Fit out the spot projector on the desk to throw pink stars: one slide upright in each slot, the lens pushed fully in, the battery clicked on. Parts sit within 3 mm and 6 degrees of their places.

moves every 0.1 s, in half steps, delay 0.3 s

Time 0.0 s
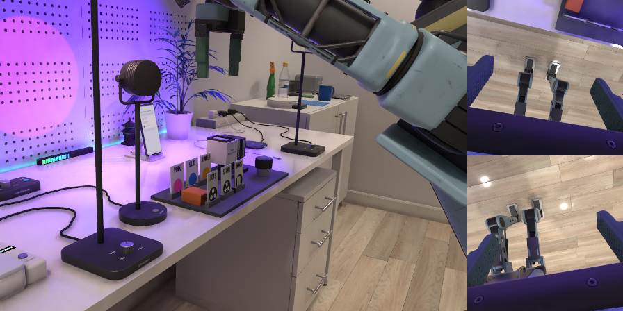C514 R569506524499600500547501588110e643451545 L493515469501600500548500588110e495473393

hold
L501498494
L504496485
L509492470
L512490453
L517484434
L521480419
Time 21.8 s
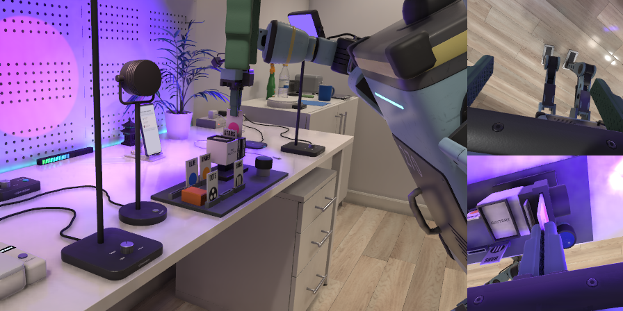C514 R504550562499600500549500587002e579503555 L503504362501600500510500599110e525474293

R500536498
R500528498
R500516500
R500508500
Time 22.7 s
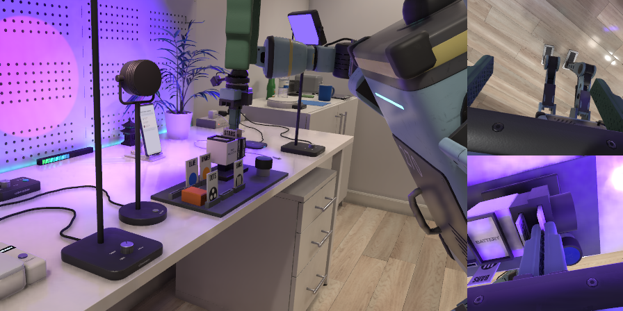C514 R504562562499600501549500587002e580505555 L503504362501600500510500599110e525474293

hold
hold
R500496500
R500488500
R500476500
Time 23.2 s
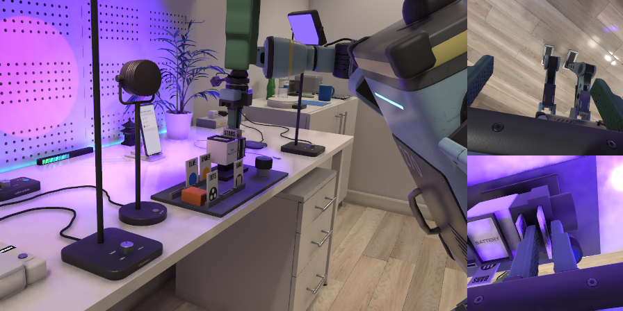C514 R504563562499600501549500587015e580505555 L503504362501600500510500599110e525474293

R502464500498502500500
R506458501493508497500
R514462502485518494500
R523474502476530492500
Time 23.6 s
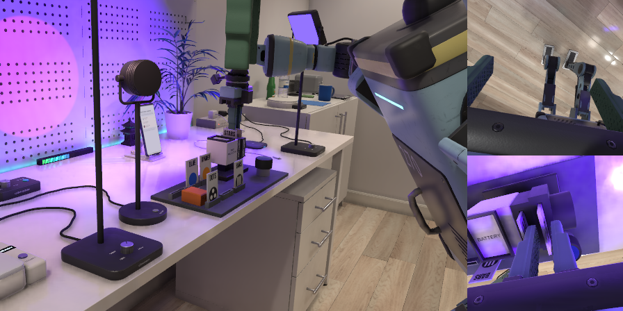C514 R504560562499600500549500587015e580505555 L503504362501600500510500599110e525474293

R533492503466542492500
R539504504460550489500
R541510505455554487500
R542510507455558485500
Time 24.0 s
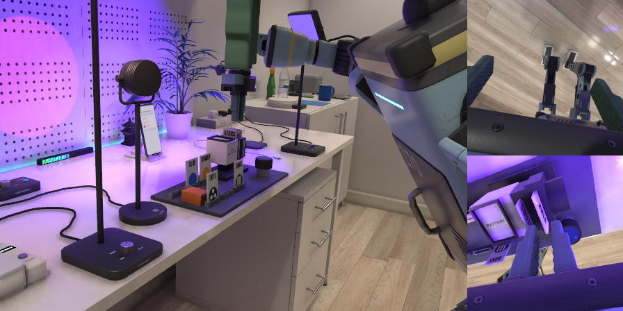C514 R507553562502599490560507580015e580504555 L503504362501600500510500599110e525474293

R542510507453558486500
R540510507453556488500
R538510508453556488500
R536508508455558485500e543526501
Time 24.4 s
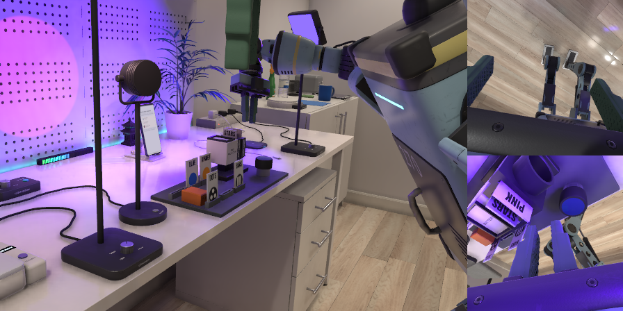C514 R515554563500591458587521545015e585508555 L503504362501600500510500599110e525474293

R536508510455558485500e550524498
R535512512457554487500
R531518513460548489500
R522526510468538493500
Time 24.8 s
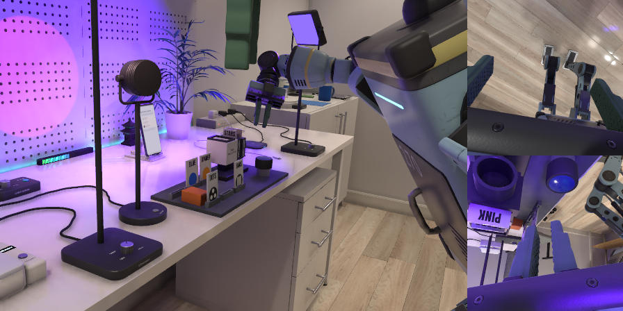C514 R524556564484572433598519497015e594514555 L503504362501600500510500599110e525474293

R515542508479528493500
R509550505487516496500
R505554503494508499500
R500546502500502500500
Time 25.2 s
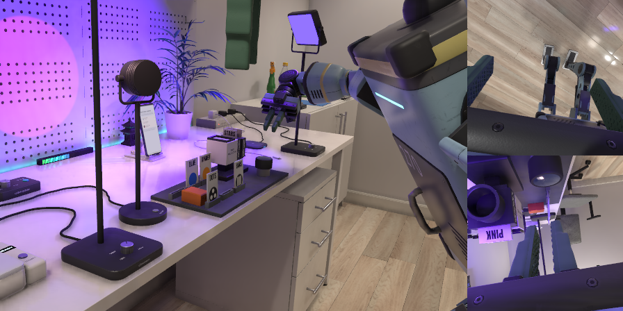C514 R530560567463554424591504459015e603519554 L503504362501600500510500599110e525474293

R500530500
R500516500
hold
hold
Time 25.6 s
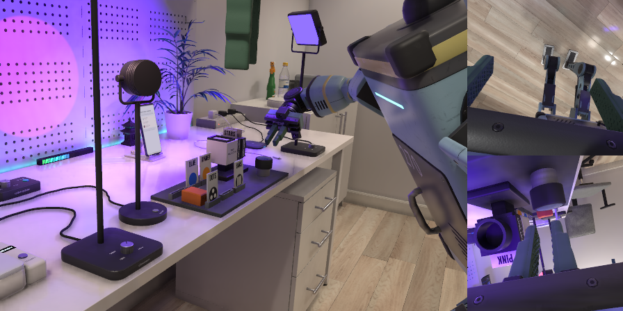C514 R532571567458550424587500451015e603520554 L503504362501600500510500599110e525474293

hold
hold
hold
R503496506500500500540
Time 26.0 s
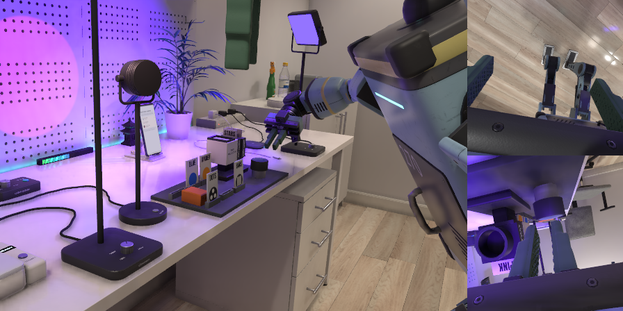C514 R532573567458550424588500452015e602520554 L503504362501600500510500599110e525474293

R506492513500500500540
R512484522500500500540
R515480530500498502537
R518478532505494507500
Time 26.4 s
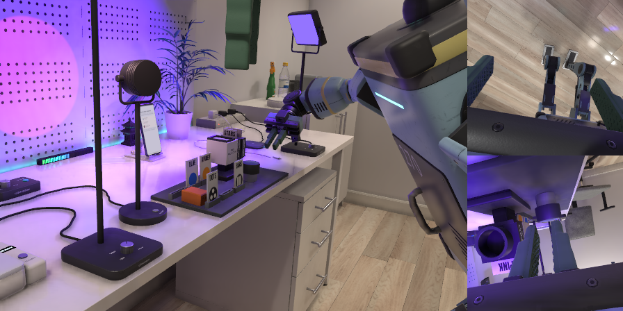C514 R532572568458550424588500452020e602520554 L503504362501600500510500599110e525474293

R517478526512488512500
R512484508522476523500
R505494493532466531500
R497500480537460538500
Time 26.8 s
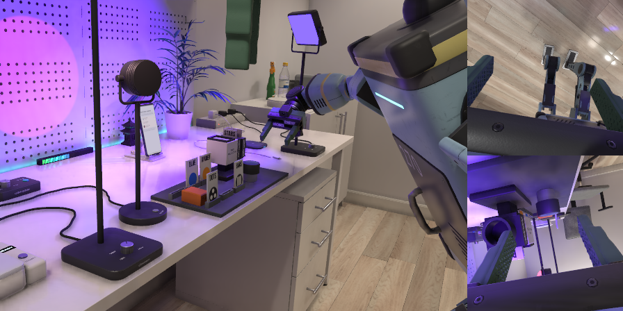C514 R535568573458550424588503453072e600519555 L503504362501600500510500599110e525474293

R493502473542458542500
R493504469544456543500
R493504469542454546500
R491502469542454546500e531516491
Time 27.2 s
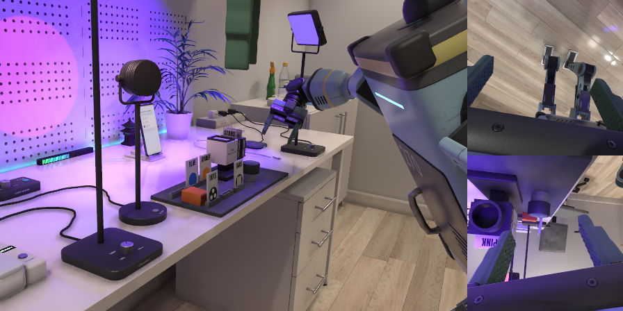C514 R536566573464558427593530478072e603520554 L503504362501600500510500599110e525474293

R489502471542454546500
R491502471544454543500
R491502471544454543500
R489502471542454546500
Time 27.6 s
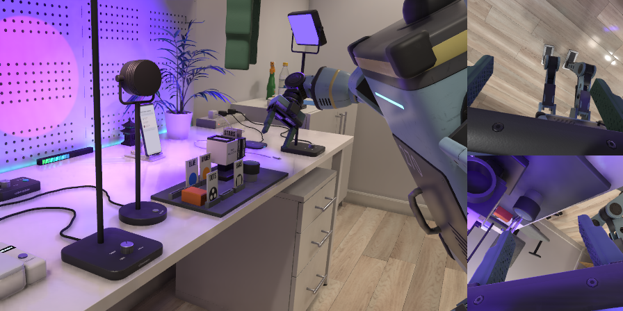C514 R534567566466568436577560522072e610525552 L503504362501600500510500599110e525474293

R489502471542454546500
R489500469542456546500
R489500469542456544500e529528479
R487500470542454544500e525526480
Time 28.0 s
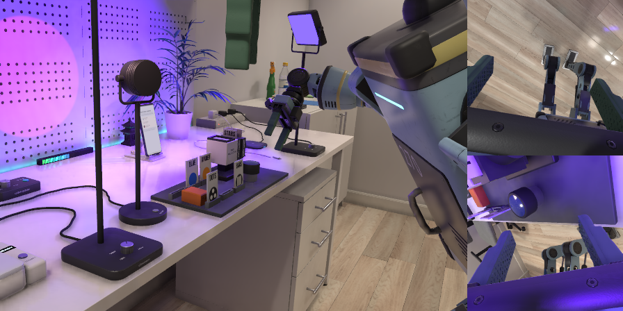C514 R532568560462576447540565565072e617530548 L503504362501600500510500599110e525474293

R487500472542454546500e523530478
R487500472542456546500
R489502471540458542500
R490506475534464535500
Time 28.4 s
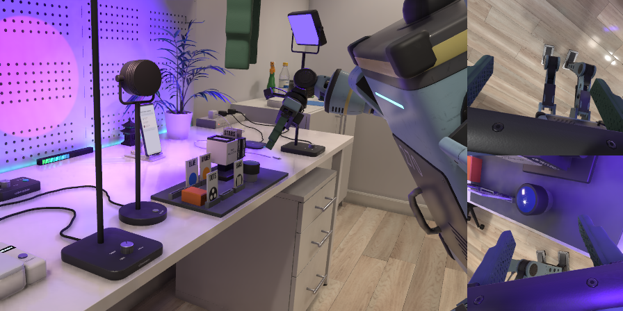C514 R529568554453577458494545589072e623537544 L503504362501600500510500599110e525474293

R493510481527472526500
R496512489515482518500
R497510494508492509500
R498506498503498504500
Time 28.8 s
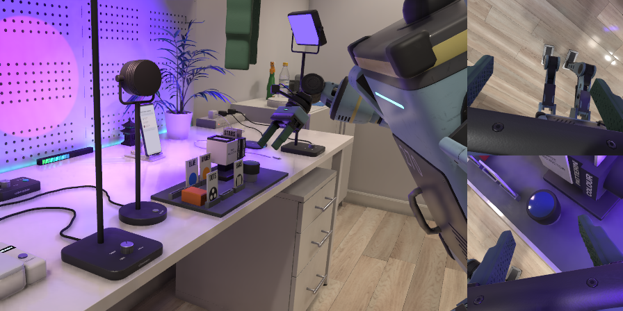C514 R527569548442573463457511590072e627544539 L503504362501600500510500599110e525474293

hold
hold
hold
R498502498
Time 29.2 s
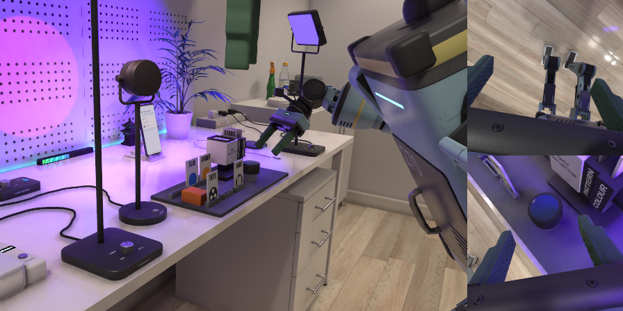C514 R526571546439571464449500586072e628547537 L503504362501600500510500599110e525474293

R495506497
R491512495
R486516492
R480522489
R478526488500498498500
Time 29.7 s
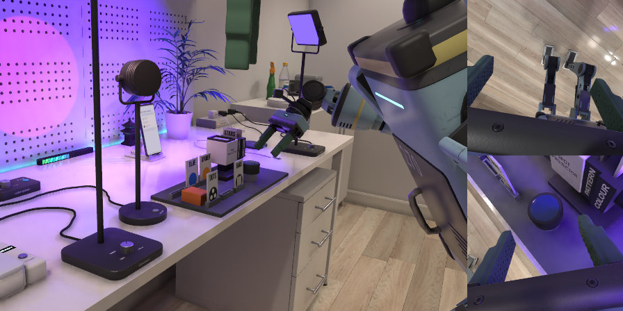C514 R525572546439570464449500586072e628547537 L503504362501600500510500599110e525474293

R475530486
R473532484500500500500
R475528486
R480522489
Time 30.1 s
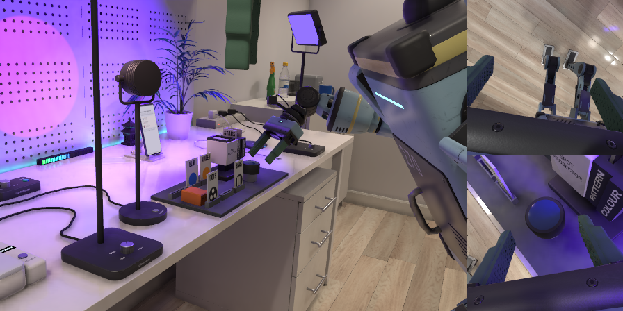C514 R521577543440571463448501585072e625547538 L503504362501600500510500599110e525474293

R486516492
R493510495
hold
hold
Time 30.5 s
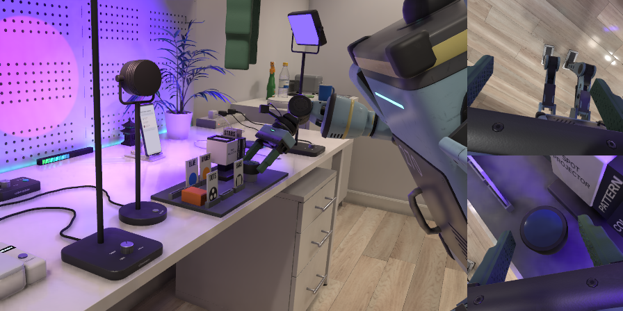C514 R516582540440571463448501586072e622548539 L503504362501600500510500599110e525474293

hold
R500500500500500500460
R500500500500500500460
R500500500500500500460
R500500500500500500460
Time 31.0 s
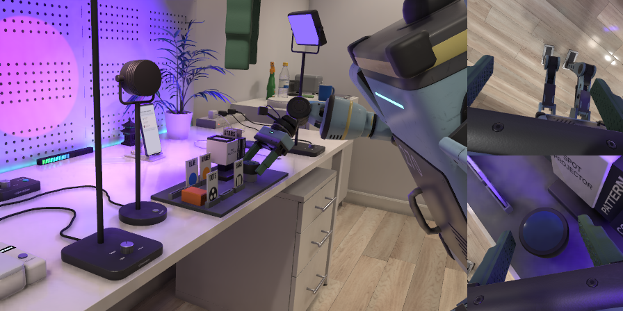C514 R515583540440571463448500586072e622548539 L503504362501600500510500599110e525474293

R500500500500500500490
R500500500500500500490
R500496500500500500490
R500488500
R500478500500502498500
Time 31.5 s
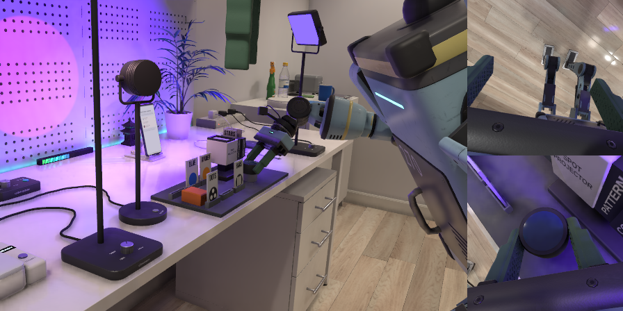C514 R515583540440571463448500586048e622548539 L503504362501600500510500599110e525474293

R501468504495508495500
R502464510488516490500
R505466517481526481500
R506474525473536472500
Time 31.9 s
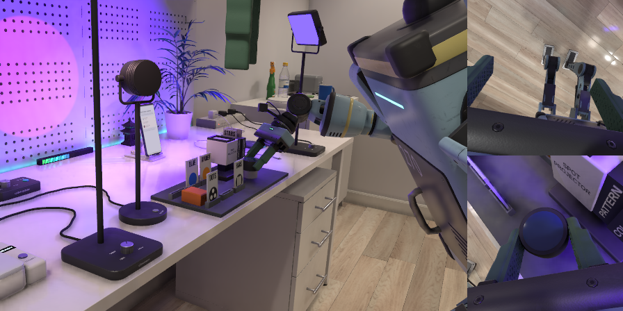C514 R515580540440571464450501586048e622547540 L503504362501600500510500599110e525474293

R507482531468544467500e489466520
R510488533465550463500e487464520
R510490533463552462500
R510490533461552462500
